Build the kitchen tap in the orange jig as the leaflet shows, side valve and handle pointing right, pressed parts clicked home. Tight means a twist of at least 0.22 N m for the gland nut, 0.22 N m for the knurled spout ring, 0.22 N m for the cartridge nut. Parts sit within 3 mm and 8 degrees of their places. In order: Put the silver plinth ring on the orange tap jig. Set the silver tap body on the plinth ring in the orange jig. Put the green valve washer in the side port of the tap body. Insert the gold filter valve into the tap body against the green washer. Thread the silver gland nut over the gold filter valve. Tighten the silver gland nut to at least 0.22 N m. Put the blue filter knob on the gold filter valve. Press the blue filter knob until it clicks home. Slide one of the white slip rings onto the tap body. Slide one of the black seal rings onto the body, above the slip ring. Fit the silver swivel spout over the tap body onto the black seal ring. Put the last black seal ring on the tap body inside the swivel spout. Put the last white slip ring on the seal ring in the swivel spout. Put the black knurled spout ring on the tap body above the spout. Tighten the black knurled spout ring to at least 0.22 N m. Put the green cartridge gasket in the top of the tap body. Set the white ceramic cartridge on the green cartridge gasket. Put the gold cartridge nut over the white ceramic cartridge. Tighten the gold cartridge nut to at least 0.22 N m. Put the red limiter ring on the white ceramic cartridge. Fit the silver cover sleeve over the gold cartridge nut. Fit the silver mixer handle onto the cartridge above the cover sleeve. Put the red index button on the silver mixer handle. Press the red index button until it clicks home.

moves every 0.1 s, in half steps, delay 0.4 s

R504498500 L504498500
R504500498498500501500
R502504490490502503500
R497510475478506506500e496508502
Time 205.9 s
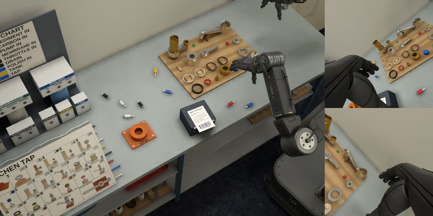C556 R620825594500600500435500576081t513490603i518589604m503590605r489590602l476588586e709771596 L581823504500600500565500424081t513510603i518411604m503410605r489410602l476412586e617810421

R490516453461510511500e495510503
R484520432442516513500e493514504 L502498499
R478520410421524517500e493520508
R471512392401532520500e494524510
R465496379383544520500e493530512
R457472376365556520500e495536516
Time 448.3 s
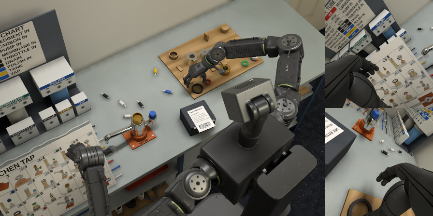C556 R540882537500600499404500473065t512500605i520578605m505578605r492534555l482533550e626810523 L434823410500600500565500424081t513510603i518411604m503410605r489410602l476412586e470809326

hold
hold
hold
hold
R501500498e497492501
R499500497
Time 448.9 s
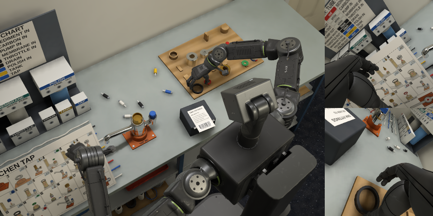C556 R542886538500600499405500470065t512500605i520578605m505578605r492534555l482533550e626812523 L434823410500600500565500424081t513510603i518411604m503410605r489410602l476412586e470809326

hold
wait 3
R500510500
R500524500
R500534500
R500534500t500503500i500497500m500497500
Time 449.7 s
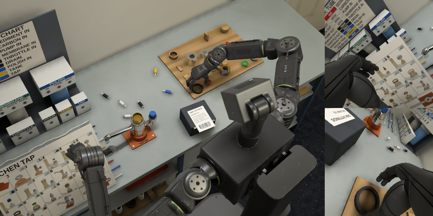C556 R541886538500600499405500470065t512500605i520578605m505578605r492534555l482533550e625811523 L434823410500600500565500424081t513510603i518411604m503410605r489410602l476412586e470809326

R501526498t500505500i500495500m500495500
Rt500505500i500495500m500495500
R501506498t500505500i500495500m500495500
Rt500505500i500495500m500495500
Ri500495500m500495500
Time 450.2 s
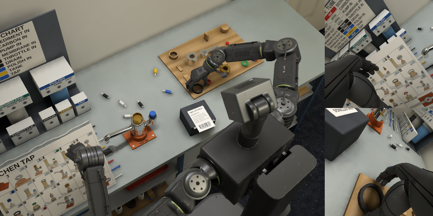C556 R541892538500600499405500469060t513503605i520575605m505575605r492534555l482533550e623814524 L434823410500600500565500424081t513510603i518411604m503410605r489410602l476412586e470809326

Rt500499500i500499500m500498500
Rt500506500i500498500m500498500l500500499
Rt501513500i499495500m500496500r500500498l500500498
Rt501517499i499493500m500494499
Rm500493499r500500497l501500498
Rt501515498i499491499m500492498l501500498
Rm500492499r500500498
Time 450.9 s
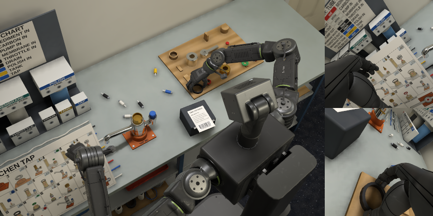C556 R541893538500600499405500470050t513507605i520570605m505570605r492534555l482533549e623815524 L434823410500600500565500424081t513510603i518411604m503410605r489410602l476412586e470809326

Rr500500498l500500498
hold
R503498499t501516498r499500498l500500498
R501484498500498500500
R495468497r500500498l500501498
R475444492502492501500
R451426481502488501500
R421414466500482500500r500501499l500501499e443462514
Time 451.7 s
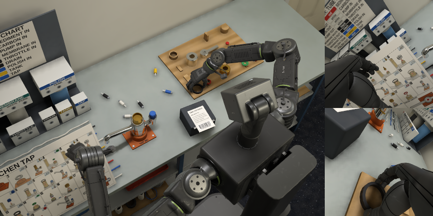C556 R541893538500600499405500470049t513508604i520569605m505570605r492534550l482533545e623814524 L434823410500600500565500424081t513510603i518411604m503410605r489410602l476412586e470809326

R397408451500478500500e420460515
R380408436500474500500e399458513
R371412422500470500500e388462508
R371418411500468500500r499501499e380468501
R372422403500468500500e378472493
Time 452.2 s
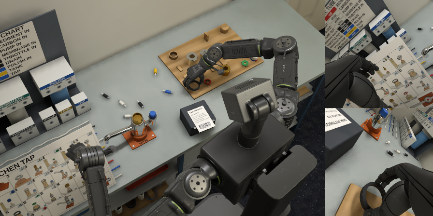C556 R533881535500600500407500463049t513508604i520569605m505570605r492534548l482534543e617809525 L434822410500600500565500424081t513510603i518411604m503410605r489410602l476412586e470809326

R375426393500468500500e373472484
R381430387500466500500e373472475
R385436378499466502500e375476467
R391442372499468502500e375478458
R399450365499470502500e377482450
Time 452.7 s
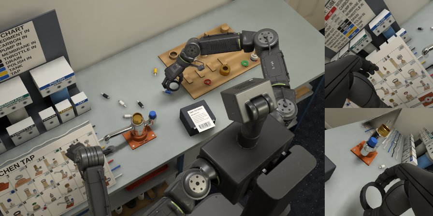C556 R508865520500600500417500445049t513508604i520569605m505570605r491535547l482535543e594802525 L434823410500600500565500424081t513510603i518411604m503410605r489410602l476412586e470810327

R409458363499472502500e384488445
R425476371499476502500e400496446
R442496387499480502500e419506452
R463514418501486503500
R481526450
